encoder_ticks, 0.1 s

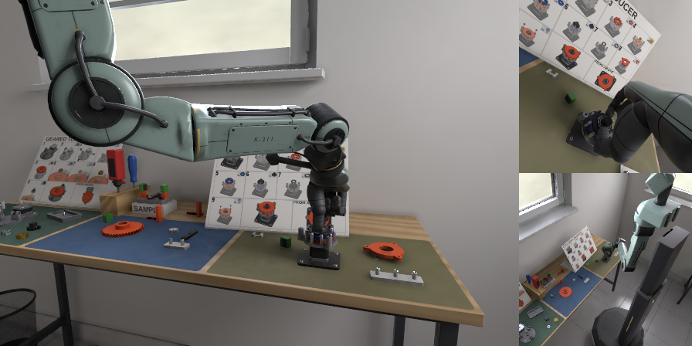R joints 41 2 88 28 -65 -51, 501 -235 855, 0 0 -100, 100 6 0, 14, tips 23 33 129, 23 77 131, 8 54 76, -13 51 68. Torso joints 808. Base. Camera -147 -390 1096, 89 42 -17, 43 -90 -1
2516,2076,3052,2363,1308,1473,14,23,33,129,23,77,131,8,54,76,-13,51,68,808,0,0,2048

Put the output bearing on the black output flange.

2516,2076,3053,2362,1308,1473,13,23,32,129,24,77,131,8,54,78,-13,51,69,808,0,0,2048
